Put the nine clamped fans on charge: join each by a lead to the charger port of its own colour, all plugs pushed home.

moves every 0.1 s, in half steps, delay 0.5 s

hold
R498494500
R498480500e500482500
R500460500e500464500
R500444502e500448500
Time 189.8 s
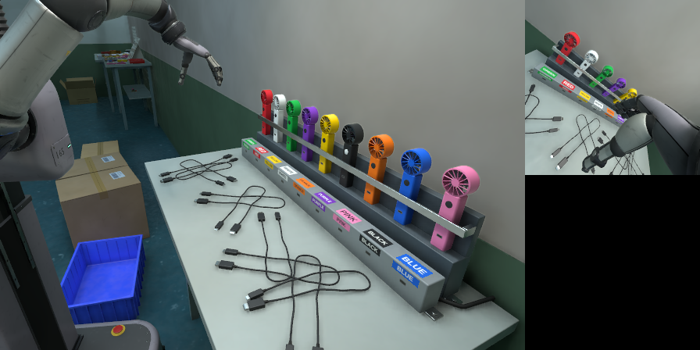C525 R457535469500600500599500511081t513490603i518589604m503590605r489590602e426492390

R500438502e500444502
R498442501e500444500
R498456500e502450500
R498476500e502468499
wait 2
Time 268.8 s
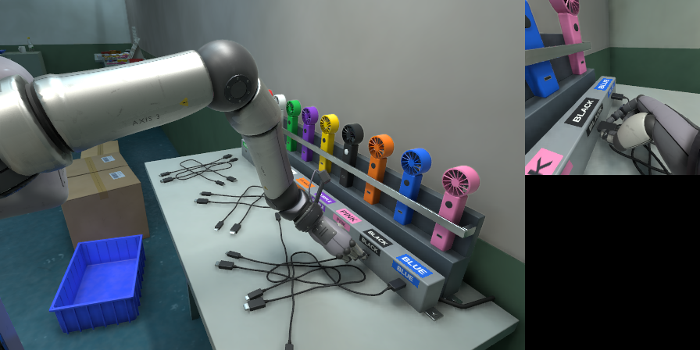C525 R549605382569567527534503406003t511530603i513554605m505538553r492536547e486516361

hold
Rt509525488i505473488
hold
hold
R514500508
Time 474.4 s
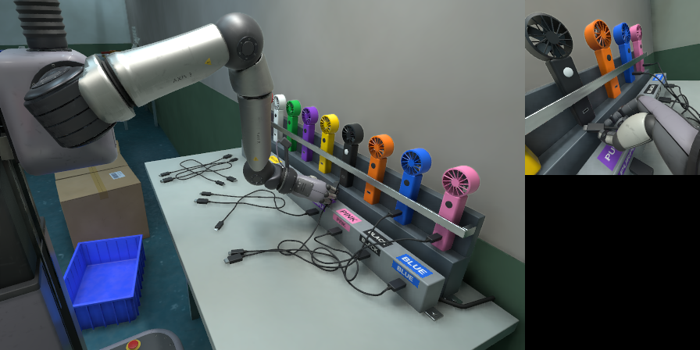C525 R543594427568545558565500424003t513527604i513549606m505537562r491534555e487507399

R497498500m500500498
R497496500t500505499r500501499
R496494499
R494490498
R491486498499504502500
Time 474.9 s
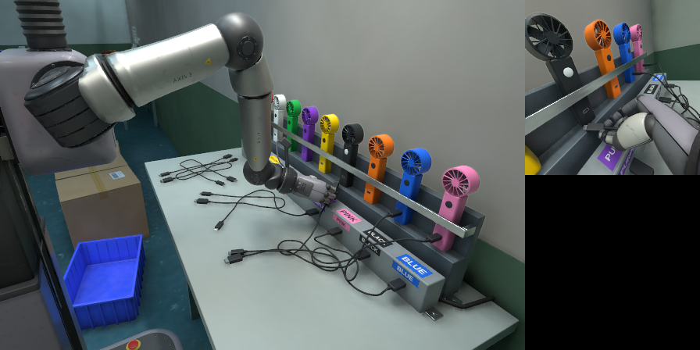C525 R543594427568545558565500424002t513528604i514547605m505537558r491534551e487507399

R490482500498510503500
R489480504494520508500
R490478507492530511500
R490476507492538514500
R490476507492542517500
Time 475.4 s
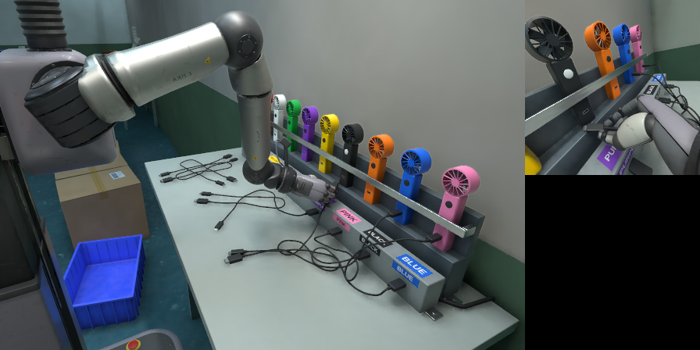C525 R543593427568545558565500424002t513528604i514547605m505537557r491535550e487505399

R490476507491544518500
R491480508493544520500
R491482508493544520500
R494484508494542521500
R495488506497540520500
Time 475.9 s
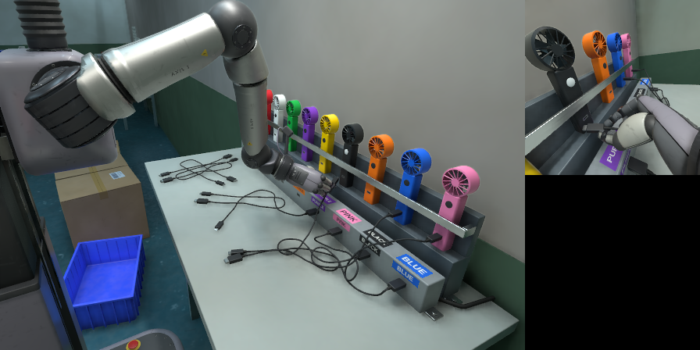C525 R541589427574553541547501412002t513528604i514547605m505537557r491535550e484501401

R496492505498536519500
R496494502500528513500
R497496500500516507500
R497498500
hold
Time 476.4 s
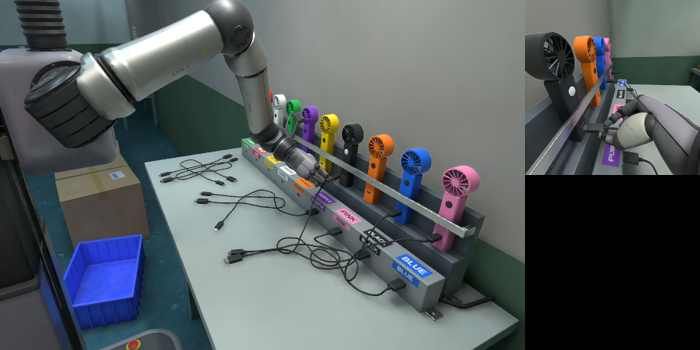C525 R540586428574565514518501402002t513528604i514547606m505537557r491535550e483501403

hold
hold
R500498500503498500500
R502498501507496500500
R504498501
